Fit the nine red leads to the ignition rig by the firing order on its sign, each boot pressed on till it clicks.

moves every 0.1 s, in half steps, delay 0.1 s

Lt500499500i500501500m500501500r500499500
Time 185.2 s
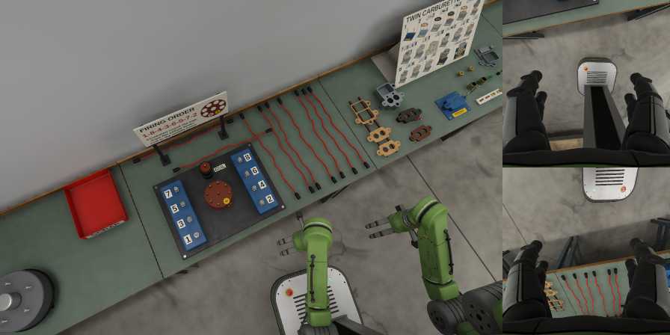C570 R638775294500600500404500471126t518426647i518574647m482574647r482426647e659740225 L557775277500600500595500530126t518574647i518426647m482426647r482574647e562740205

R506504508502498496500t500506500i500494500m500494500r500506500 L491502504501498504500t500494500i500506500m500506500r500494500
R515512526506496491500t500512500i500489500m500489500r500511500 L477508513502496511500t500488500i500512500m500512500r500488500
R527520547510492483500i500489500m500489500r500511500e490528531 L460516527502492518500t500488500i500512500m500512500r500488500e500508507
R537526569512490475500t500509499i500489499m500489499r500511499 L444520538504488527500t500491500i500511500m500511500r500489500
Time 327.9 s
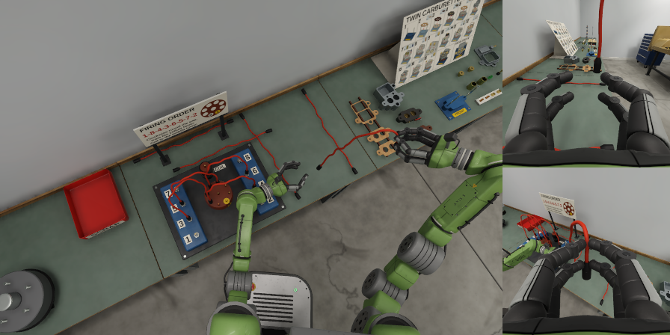C570 R622707348423541549554500584001t518493647i518511648m482511646r482489645e637730267 L561792349584509553553500416040t518528647i518472647m482472647r482528647e503801239

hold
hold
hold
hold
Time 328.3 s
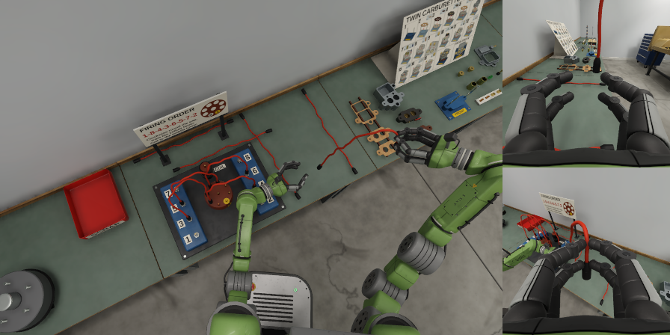C570 R622707348423541549554500584001t518493647i518511648m482511646r482489645e637730267 L561792349584509553553500416040t518528647i518472647m482472647r482528647e503801239

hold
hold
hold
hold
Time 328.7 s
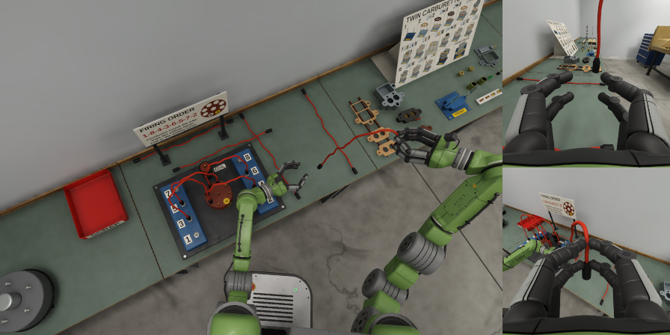C570 R622707348423541549554500584001t519494647i518511648m482511646r482489645e637730267 L561792349584509553553500416040t518528647i518472647m482472647r482528647e503801239

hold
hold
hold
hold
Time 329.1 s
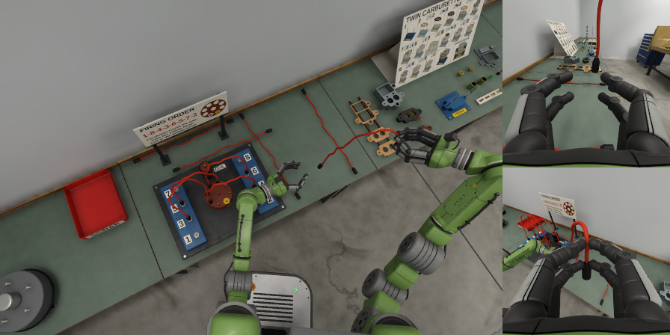C570 R622707348423541549554500584001t519494647i518511648m482511646r482489645e637730267 L561792349584509553553500416040t518528647i518472647m482472647r482528647e503801239

L526480502503500501500t500496500i500504500m500504500r500496500
L553462507t500496499i500506498m500505499r500494499
L557458509503500501500t500489497i500517495m500516496r500484495
L549464508503500501500t500498499i500503499m500502499r500497499
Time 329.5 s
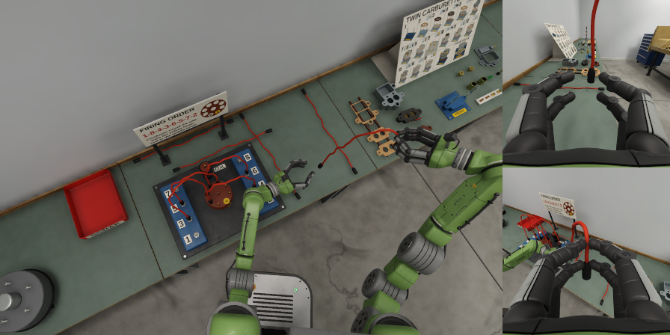C570 R622707348423541549554500584001t519494647i518511648m482511646r482489645e637730267 L569787350584508553553501415033t518525646i518476646m482476646r482524646e505799241

L535474505503500501500t500492498i500511497m500511497r500489497
L524482503t500504502i500493503m500494503r500507503
L513490501502500499500i500494502m500495502r500506502
L504496499
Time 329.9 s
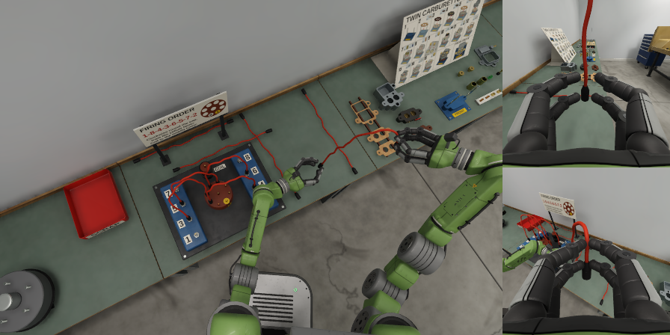C570 R622707348423541549554500584001t519494647i518511648m482511646r482489645e637730267 L577782351584508553553503415023t518521646i518482645m482482645r482518645e508797245

hold
hold
hold
hold
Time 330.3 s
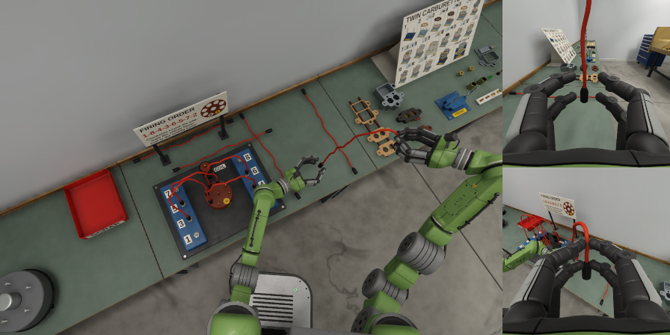C570 R622707348423541549554500584001t519494647i518511648m482511646r482489645e637730267 L577782352584507553553503415031t518524647i518477646m482477647r482524646e508797245

hold
hold
L508500509498500501500t500499500i500501500m500501500r500499500
L518502516t500495500i500505500m500505500r500495500
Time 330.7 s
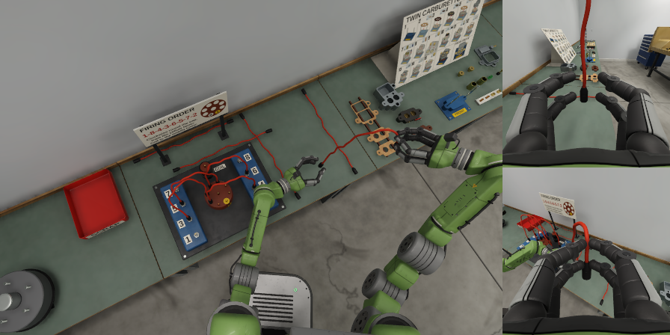C570 R622707348423541549554500584001t519494647i518511649m482511646r482489645e637730267 L577782352584507553553503415032t518524647i518476646m482477647r482524646e508797245

L518502516499500503500
L513502513t500495500i500505500m500505500r500495500
L509500506t500495500i500505500m500505500r500495500
L504498502t500495500i500505500m500505500r500495500
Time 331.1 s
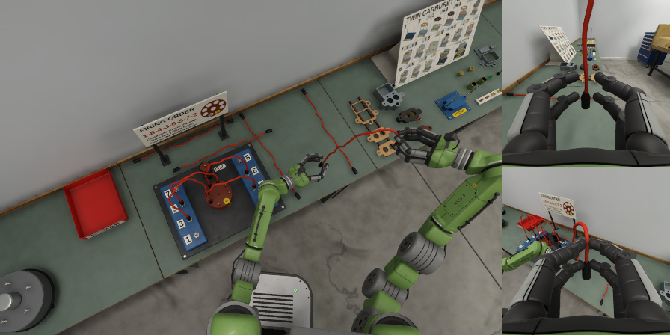C570 R622707348423541549554500584001t519494647i518512649m482511646r482489645e637730267 L581783356584509553553503415021t518519647i518481646m482481647r482519646e510796249

L502498499t500495500i500505500m500505500r500495500
Lt500495500i500505500m500505500r500495500
Lt500495500i500505500m500505500r500495500
Lt500495500i500505500m500505500r500495500
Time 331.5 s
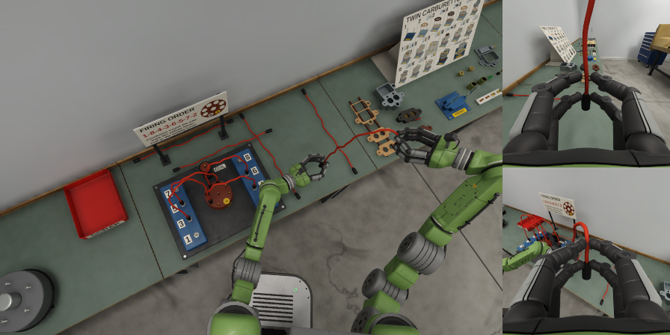C570 R622707348423541549554500584001t519494647i518512649m482511646r482489645e637730266 L582783356584509553553503415009t518512647i518487647m482487647r482513647e510795250

Lt500495500i500505500m500501500r500499500
Lt500495500i500505500r500500499
Lt500494499i500506499
Lt500493499i500507499
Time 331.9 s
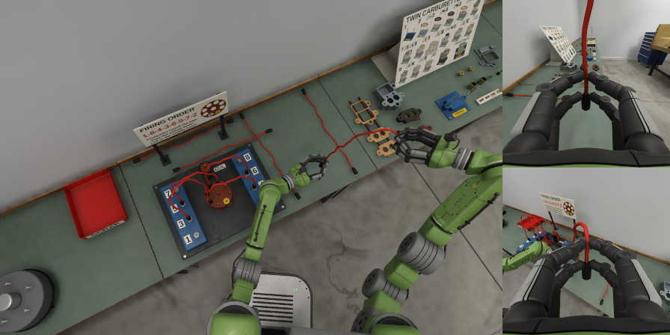C570 R622707348423541549554500584001t519494647i518512649m482511646r482489645e637730266 L582783356584509553553503415003t518509648i518490648m482487647r482513647e510795250

Lt500497499i500505499
Lt500490495i500513494m500512495r500490496
Lt500485493i500520490m500519492r500483493
Lt500485493
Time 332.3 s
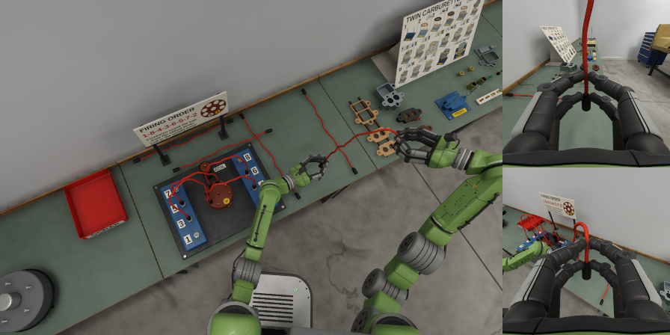C570 R622707348423541549554500584001t519494647i518512649m482511646r482489645e637730266 L582783356584509553553503415002t518508648i518490648m482489647r482512646e510795250

Lm500516493r500485494
Lm500517493r500485494
R491502497501500502500 L493492497t500484493i500521490m500517492r500484493
R459522487502500503500 L470462491498500501500t500484492m500518491r500483492
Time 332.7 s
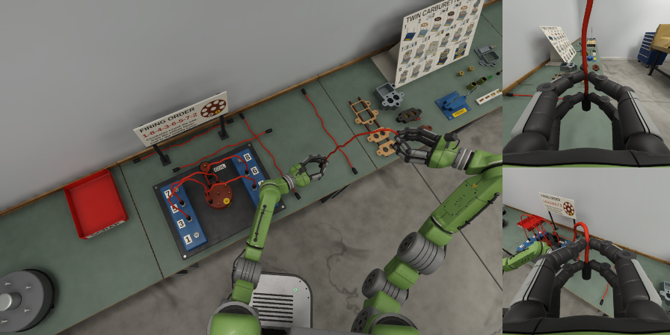C570 R622707348423540549554500584001t519494647i518512649m482511646r482489645e637730266 L582782356584509553553503415002t518508648i518490648m482490647r482511646e510795250

R425546476503500505500 L443428483497498502500i500522489m500519491r500482492
R408556471503500505500 L429414478t500482491i500524488m500520490r500480491
R405556470502498506500 L429412478497500502500t500480490i500527485m500523488r500477489
R408558471503498508500 L432412481497500502500t500478488i500530483m500526486r500475487
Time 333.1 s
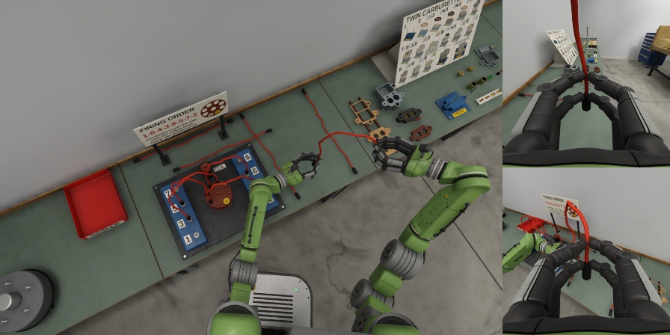C570 R606717344422536551554499584001t519494647i518512649m482511646r482489645e629744262 L570768353583511554554502416002t518508648i518490648m482490646r482511646e507792249

R409560473505498507500 L433412483497498502500t500476486i500533480m500529483r500472484
R409560473503498505500 L432412481497498502500t500474485i500535478m500532481r500470483
R409558473502498506500 L433414480497500502500
R409558473503496508500 L432418481497500502500t500477487i500532481m500528484r500474486
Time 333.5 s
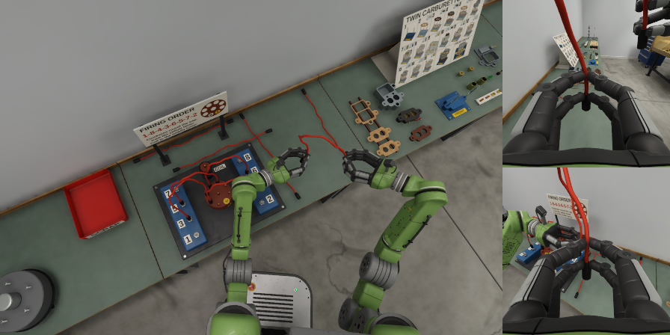C570 R586730338420531551554500584001t519494647i518512649m482511646r482489645e618761254 L555749349583514554555501416002t518508648i518490648m482490646r482510646e503786251

R412558473503496505500 L428426486t500481490i500526486m500522489r500480490
R413558475502498503500 L422442492498498501500t500486493i500520491m500515493r500486494
R415556478502498503500 L415464500498496501500t500490496i500513495m500509497r500493498
R418556479502496503500 L406484508
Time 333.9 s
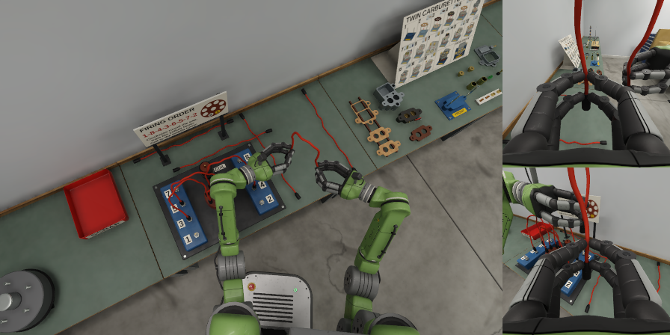C570 R567743333418527551553500585001t519494647i518512649m482511646r482489645e607775244 L538735347582516555556500417002t518508648i518490648m482490647r482510646e496777256

R419554480501494504500 L401504514500498500500t500490496m500509496
R420554482499494503500 L397516519500496500500r500492497
R422554481501494502500 L395518520
R422554481501494502500 L395518520500496500500
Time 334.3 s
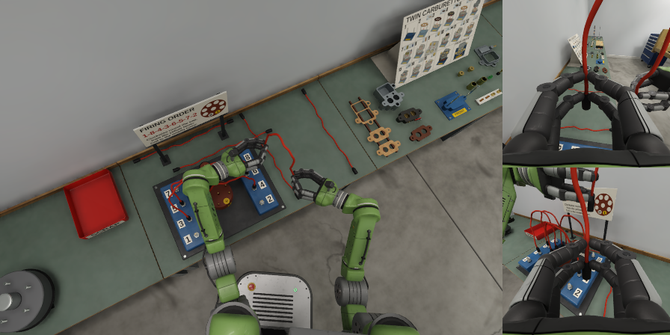C570 R548755329416525548550501587001t519494647i518512649m482511646r482489645e601783236 L516736351581516557558499418002t518508648i518490648m482490647r482511647e487774258

R422554481501496502500 L397518519
R423552480501496502500 L398520521500496500500
R424552481501494502500 L398518521503494501500
R424552481 L398518521
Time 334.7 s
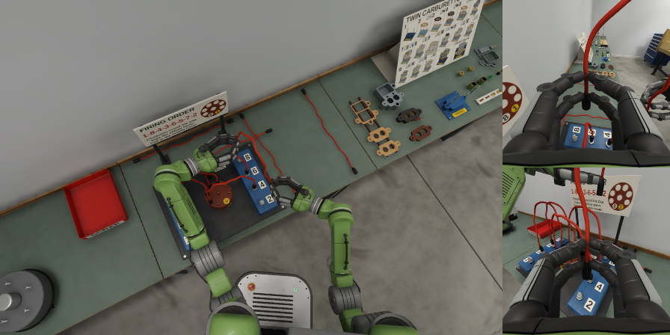C570 R530767325414523546547500588001t519494647i518512649m482511646r482489645e597789230 L492741356580516558559499419002t518508648i518490648m482490647r482511647e477771261

R424552481501496502500 L400520520500496500500
R426548483501496502500 L408524517500494500500
R431542487501496502500 L422530514
R438534494501498504500 L445538508500496500500
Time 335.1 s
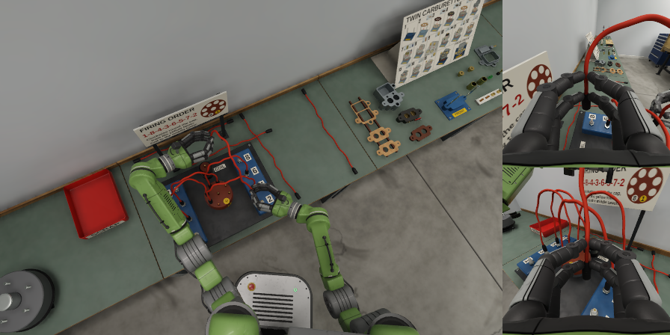C570 R513779322413522543544500590001t519494647i518512649m482511646r482489645e594793228 L470746360578515561562500421002t518508648i518490648m482490647r482511647e466766265

R445526501 L463546503498494501500
R452516504501502502500 L482556498
R456510506 L495562493498496501500
R455510509501502502500 L499564491500496500500
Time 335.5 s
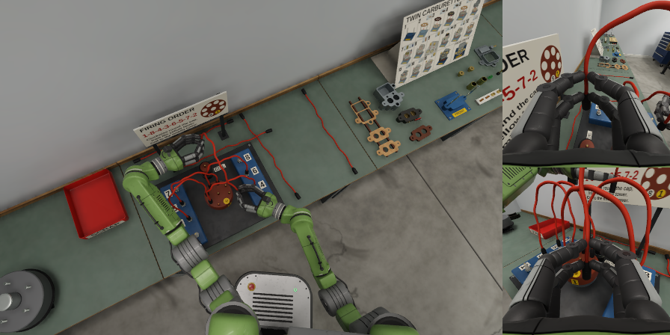C570 R501784323412521543544500590001t519494647i518512649m482511646r482489645e591794230 L463758361576516563564499423002t518508648i518490648m482490647r482511647e462768265

R456508510502504503500 L500564493501496502500
R456508510 L500564493499496503500
R456506510501504502500 L500566493498496501500
R456508510 L500564493500496500500
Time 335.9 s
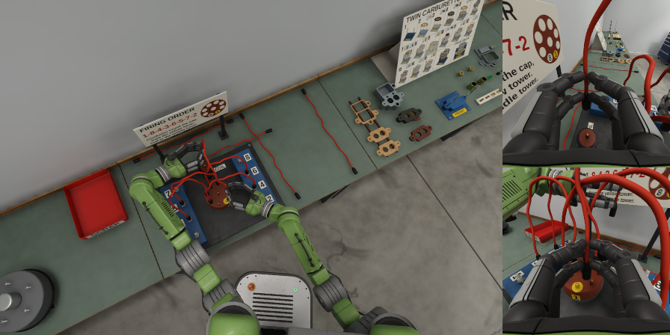C570 R490786326413519545546500589001t519494646i518512649m482511646r482489645e586794234 L462772360574517565566500425002t518508648i518490648m482490647r482511647e464775261

R456508510501502502500 L500564493498496501500
R462508509501502502500 L500556493498496501500
R467504505501502502500 L500546493
R478502503501502502500 L501532494501498502500
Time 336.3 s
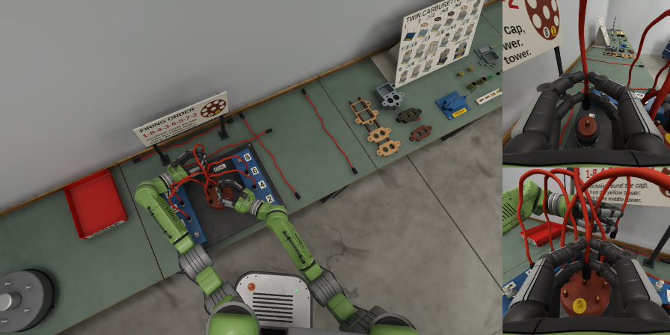C570 R481789329414518547548500588001t519494646i518512649m482511646r482489645e581793238 L462786359572517567568499427002t518508648i518490648m482490647r482511647e466781258

R488500501 L501518497
R497502499500502500500 L502508496
L502502496
R501498497
